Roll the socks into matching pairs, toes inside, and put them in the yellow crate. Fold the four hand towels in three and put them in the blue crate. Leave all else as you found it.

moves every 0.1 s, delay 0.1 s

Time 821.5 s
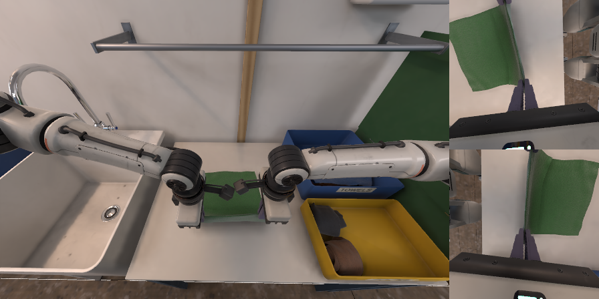C545 R530623300501600504501496600005e604548290 L482623297500600505499505400005e410533296 E500545

R499490523496500500500 L499491522495500501500
R499492524496500500500 L499492524496500501500
R500492524496500500500 L500492524496500500500
R500492524496500500500 L499492523496500500500
R499493524496500500500 L499493523496500500500
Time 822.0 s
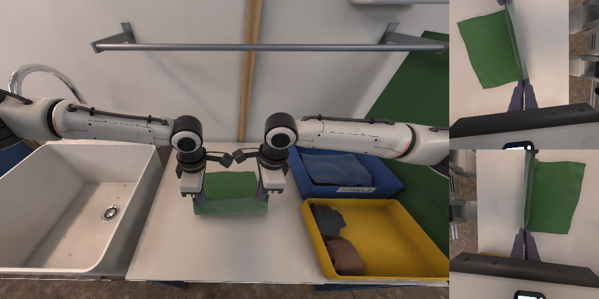C545 R530617312501600496501504600005e601545292 L481618310500600496499496400005e410532296 E500545

R499499525497500500500 L499499524497500500500e508499503
R499504525498500500500 L499504525497500500500e510502504
R500506525498500500500 L499505525498500500500
R500506525498500500500 L499506524498500500500
R499506525498500500500 L499506524498500501500
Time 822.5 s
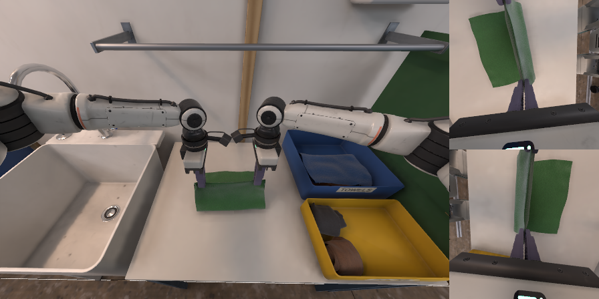C545 R529618326500599489501511599005e595546296 L481618323500599490499490401005e414533298 E500545

R499506524498500500500e482500508 L499507524498500501500
R499510521498500500500 L500511521498500500500
R499514519499500500500 L499514518498500500500
R500516517499500500500 L499516517498500500500
R500516516498500500500 L499516517
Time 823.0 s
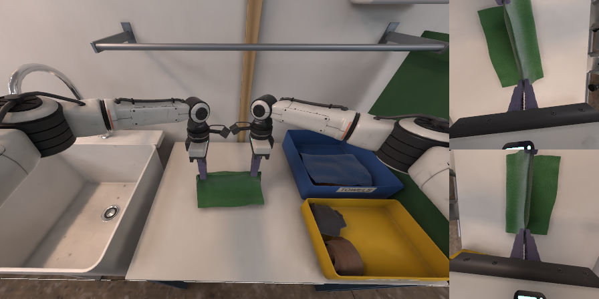C545 R529624338500599485501515599005e585548299 L480624335500599484499484401005e422539300 E500545

R499517517498500500500 L499516516499500500500
R499516516499500499500 L499516516498500500500
R500515512499500499500 L500515512
R500515508499500500500 L500515507499500501500
R500515505499500500500 L500515505499500501500
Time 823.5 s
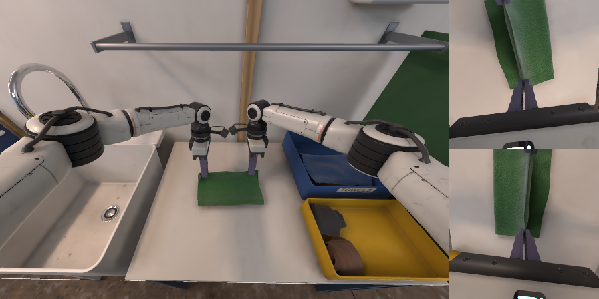C545 R528633346501598481501519598005e575553301 L480633343500598481499481402005e431546301 E500545

R500515505499500500500 L499515505499500500500
R500515505 L499514505499500500500
R500514505499500500500 L500514505499500500500
R500508503 L500509503
hold
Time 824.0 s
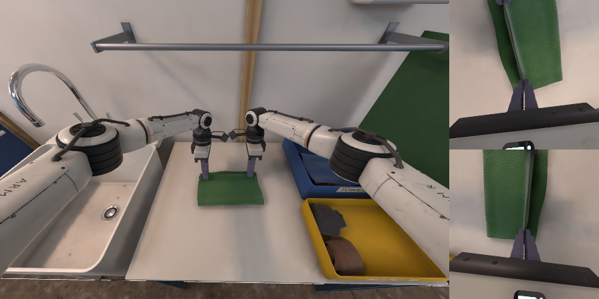C545 R528641349500598478501522598005e567557301 L480641346500598479499479402005e438552301 E500545

hold
hold
hold
hold
R500500503 L500500503
R500500507501500500500 L500500506
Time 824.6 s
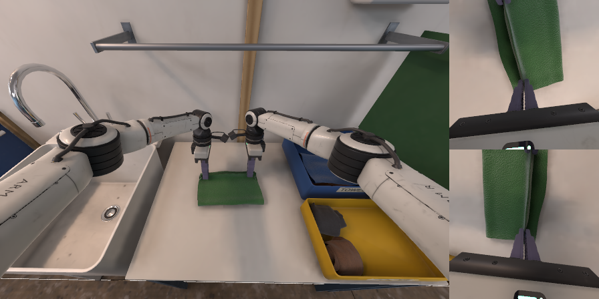C545 R528641349501598479501521598005e567557301 L479641346500598479499479402005e438553301 E500545

R500500508 L500500507501500500500
R500499508502500500500 L500500508502500500500
R500499507 L500499508502501500500
R500500507502500500500 L500500507502501500500
hold
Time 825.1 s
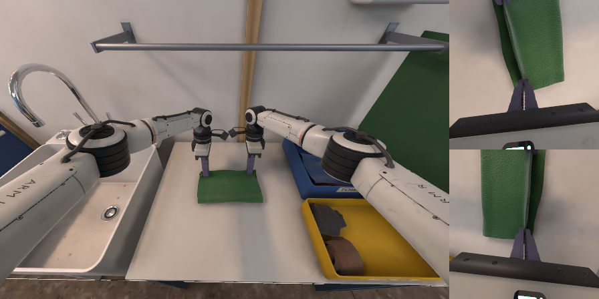C545 R528640353500598481501519598005e563557302 L479641350500598481498481402005e441553301 E500545

L500500501
R500500501
hold
hold
hold
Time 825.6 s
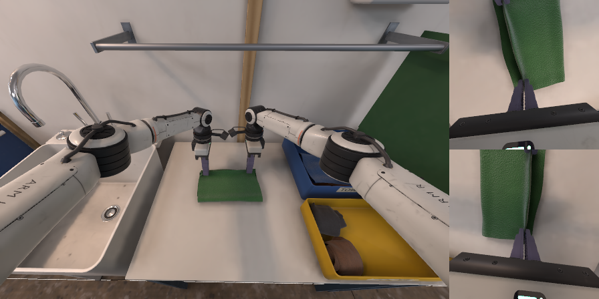C545 R528640354500598482501518598005e562557302 L479641351500598482498482402005e442553301 E500545

R500500501501500500524 L500500501501500500523
R500500502 L500500503
R500499503501500500500 L500500504501500500500
R500499503502500500500 L500500503501500500500
R500500503 L500499503502500500500
